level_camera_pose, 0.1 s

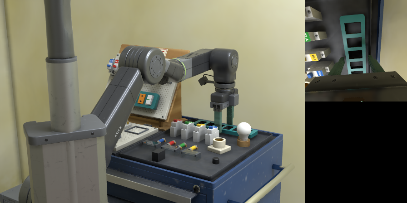R 229 519 1572, 0 100 0, 59 0 81, 70. Base. Camera 547, -1 26 96, 100 2 0
R557630643500600500559500581070 B500500500

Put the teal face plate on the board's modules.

R557629643500600500559500581030
